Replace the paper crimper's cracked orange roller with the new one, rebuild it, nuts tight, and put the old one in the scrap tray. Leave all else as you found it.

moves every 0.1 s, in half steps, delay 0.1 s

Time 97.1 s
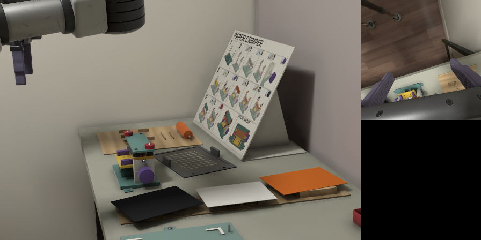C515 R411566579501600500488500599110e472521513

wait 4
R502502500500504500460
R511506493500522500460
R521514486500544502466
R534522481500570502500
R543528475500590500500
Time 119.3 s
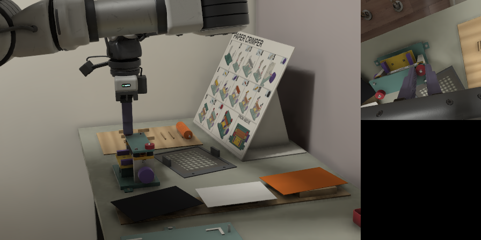C515 R468596569500600500467500594018e514520493

R502500500502374500500
R502500501502374500500
R502500501502376500500
R502502501502376500510
R500502500502374500500
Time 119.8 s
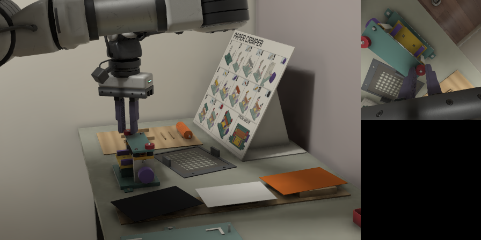C515 R468596569500600500401500511018e514519493

R500502500500382500500
R500500500500424500500
hold
hold
R500500500500500500500
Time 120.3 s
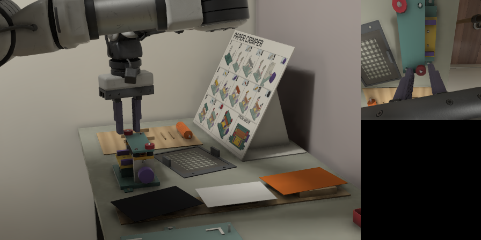C515 R468596569499600500410499456028e514519493

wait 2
R500500500500550500500
R500500500500600500500e501508498
R500500500500624500500
R500500500498624500500
R500502500498624500500
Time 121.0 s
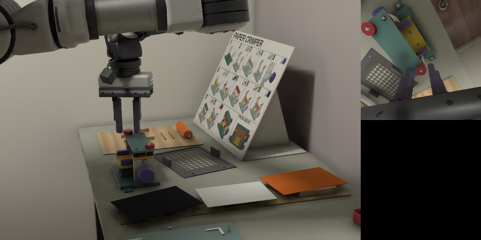C515 R468596569500600500405500533028e514520493

R500500502498626500500
R500500500500626500500e499508502
R500500500500626500500
R500500500500624500500
R500500500500624500500
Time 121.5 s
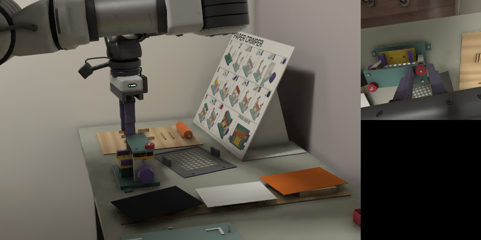C515 R468596569500600500488500599028e514521493

R500500500500626500500
R500500500500626500500e501510498
R500500500499624502500
R500500500499624502500
R500500500500626500500
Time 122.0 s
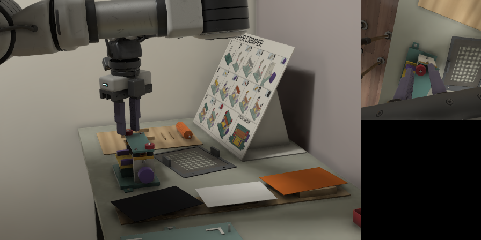C515 R468596569500600500584501554028e514523493

R500500500500626498500
R500500500500624500500e500508500
R500500500500624500500
R500500500500626500500
R500500500498626500500
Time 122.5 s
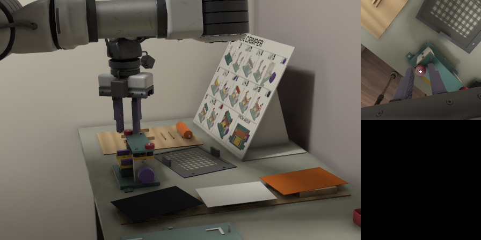C515 R468596569500600500585500447028e514524493

R500500500499626502500
R500500500500624500500
R500500500500624500500
R500500500500626500483e500512500
R500500500498626500500
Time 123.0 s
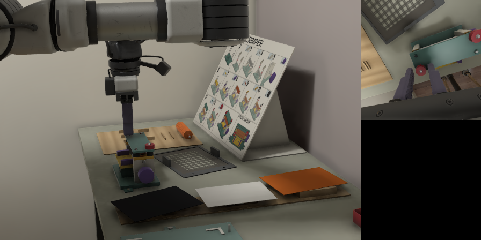C515 R468596569500600500501500400028e514525493

R500500500498616500500
R500498500500574500500
R500498500500530500500
hold
hold
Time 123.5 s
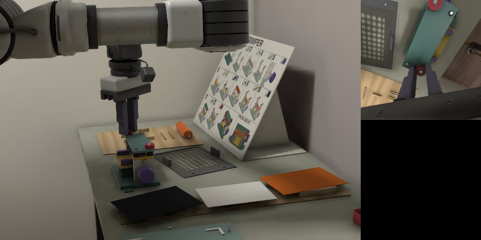C515 R468596569500600500438500421019e514527492

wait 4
R500496500
hold
hold
R500496500500450500500
R500496500500402500500e499498502
R500496500502378500500
R500496500502376500500
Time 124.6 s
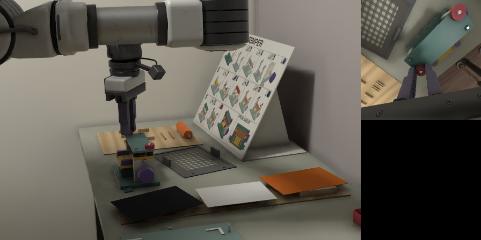C515 R468596569500600500478500402019e514527493

R500496500502374500500
R500496500502374500500
R500496500502374500500
R500496500502376500500
R500496500502376500500
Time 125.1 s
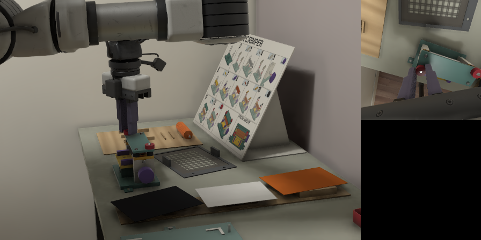C515 R468596569500600499585500447019e514524493

R500496500502376500500
R500496500502374500500e501498496
R500496500500374500500
R500496500500374500500
R500496500500376500500
